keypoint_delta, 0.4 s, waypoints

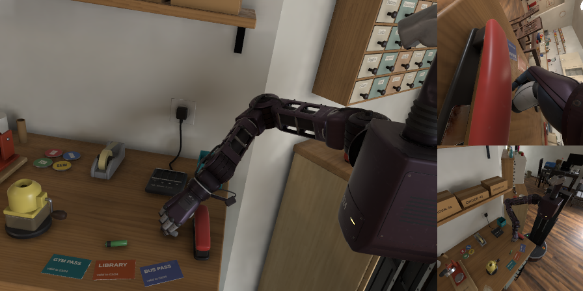R -43 595 677, -40 89 21, -45 0 -89, 7, tips 13 24 105, 13 51 106, 5 37 63, -9 34 56, -18 33 50. Camera 608, 6 45 89, 99 -14 0

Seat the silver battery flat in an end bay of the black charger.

R500501501497499493503499506t500506498i501491498m500500499r500500499l500500499
